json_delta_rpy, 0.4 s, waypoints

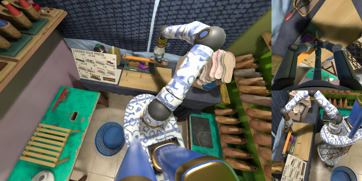R 521 -200 930, 1 0 -100, -97 23 -1, 10, tips 0 -15 145, 10 5 144, -8 10 144. Base. Head -15 66. Camera -3 135 1569, 39 -10 -91, -26 -97 0

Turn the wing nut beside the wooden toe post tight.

{"arm": {"position": {"x": 1.3, "y": 2.0, "z": 1.2}, "rotation": {"roll": -0.1, "pitch": 0.4, "yaw": -39.9}, "grip": 0.00, "thumb": {"thumb_x": 0.0, "thumb_y": 17.1, "thumb_z": -9.0}, "index": {"index_x": -20.0, "index_y": -8.0, "index_z": -13.0}, "middle": {"middle_x": 11.2, "middle_y": -21.2, "middle_z": -13.0}}, "base": {"forward": 0.9, "left": -0.1, "turn_left": 0.0}, "head": {"pan": 0.0, "tilt": -1.0}}
